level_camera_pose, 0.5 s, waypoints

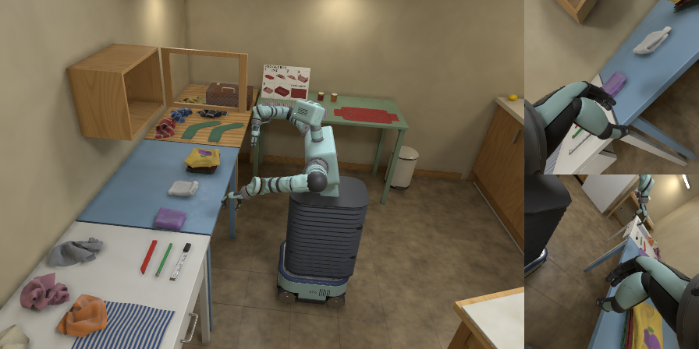R 5 1074 2044, -7 100 1, -20 0 -98, 32, tips 13 17 104, 18 61 106, 4 62 105. L -99 1105 1436, -21 98 2, 97 21 -13, 42, tips 13 -12 105, 18 -67 105, 4 -67 105. Base. Camera 1227, 3 54 84, 100 -5 0
R501768761493600501480500402032t500500500i500500500m500500500 L475776609479598502597521487042t500500500i500500500m500500500 B500500500

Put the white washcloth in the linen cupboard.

R501774759501600503477503403031 L475776609479598503597521487042m500499500
